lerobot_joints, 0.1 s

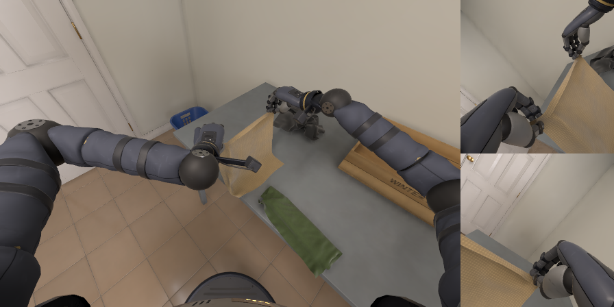R joints 58 46 -56 93 69 -36 -1, 667 -148 221, 36 29 -89, 69 55 46, 0, tips 13 49 120, 20 54 125, 4 56 124, -13 51 122, -27 53 109. L joints 81 28 -95 130 16 -99 96, 494 36 221, 43 -1 -90, -90 4 -43, 0, tips 15 -44 121, 21 -59 125, 4 -58 125, -12 -53 122, -28 -55 110. Torso joints 716. Base. Head 0 50. Camera 128 1 623, 64 0 -77, 0 -100 0
{"right_j1.pos": 57.7, "right_j2.pos": 45.6, "right_j3.pos": -55.5, "right_j4.pos": 92.7, "right_j5.pos": 68.8, "right_j6.pos": -35.7, "right_j7.pos": -0.7, "right_grip.pos": 0, "right_thumb_x.pos": 13.3, "right_thumb_y.pos": 49.1, "right_thumb_z.pos": 120.1, "right_index_x.pos": 20.5, "right_index_y.pos": 53.9, "right_index_z.pos": 124.9, "right_middle_x.pos": 3.8, "right_middle_y.pos": 55.8, "right_middle_z.pos": 124.4, "right_ring_x.pos": -12.6, "right_ring_y.pos": 51.1, "right_ring_z.pos": 121.7, "right_little_x.pos": -27.4, "right_little_y.pos": 53.0, "right_little_z.pos": 109.5, "left_j1.pos": 80.7, "left_j2.pos": 28.1, "left_j3.pos": -95.2, "left_j4.pos": 130.5, "left_j5.pos": 15.5, "left_j6.pos": -98.9, "left_j7.pos": 96.5, "left_grip.pos": 0, "left_thumb_x.pos": 15.2, "left_thumb_y.pos": -44.0, "left_thumb_z.pos": 121.5, "left_index_x.pos": 20.6, "left_index_y.pos": -58.8, "left_index_z.pos": 125.3, "left_middle_x.pos": 3.9, "left_middle_y.pos": -58.0, "left_middle_z.pos": 124.8, "left_ring_x.pos": -12.5, "left_ring_y.pos": -53.1, "left_ring_z.pos": 121.8, "left_little_x.pos": -27.9, "left_little_y.pos": -55.2, "left_little_z.pos": 109.5, "t1.pos": 716.0, "forward.pos": 0.0, "left.pos": 0.0, "turn_left.pos": 0.0, "pan.pos": 0.1, "tilt.pos": 50.0}

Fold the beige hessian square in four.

{"right_j1.pos": 57.5, "right_j2.pos": 39.7, "right_j3.pos": -56.8, "right_j4.pos": 86.1, "right_j5.pos": 65.9, "right_j6.pos": -33.4, "right_j7.pos": -1.7, "right_grip.pos": 0, "right_thumb_x.pos": 17.3, "right_thumb_y.pos": 57.0, "right_thumb_z.pos": 116.7, "right_index_x.pos": 19.9, "right_index_y.pos": 45.4, "right_index_z.pos": 121.5, "right_middle_x.pos": 4.5, "right_middle_y.pos": 52.5, "right_middle_z.pos": 122.8, "right_ring_x.pos": -12.6, "right_ring_y.pos": 51.0, "right_ring_z.pos": 121.7, "right_little_x.pos": -27.5, "right_little_y.pos": 53.4, "right_little_z.pos": 109.5, "left_j1.pos": 78.5, "left_j2.pos": 32.8, "left_j3.pos": -97.4, "left_j4.pos": 127.6, "left_j5.pos": 11.0, "left_j6.pos": -91.9, "left_j7.pos": 96.0, "left_grip.pos": 0, "left_thumb_x.pos": 16.6, "left_thumb_y.pos": -55.2, "left_thumb_z.pos": 116.9, "left_index_x.pos": 20.1, "left_index_y.pos": -47.8, "left_index_z.pos": 121.3, "left_middle_x.pos": 4.2, "left_middle_y.pos": -53.1, "left_middle_z.pos": 122.7, "left_ring_x.pos": -12.5, "left_ring_y.pos": -53.1, "left_ring_z.pos": 121.8, "left_little_x.pos": -27.9, "left_little_y.pos": -55.2, "left_little_z.pos": 109.5, "t1.pos": 716.0, "forward.pos": 0.0, "left.pos": 0.0, "turn_left.pos": 0.0, "pan.pos": 0.1, "tilt.pos": 50.0}
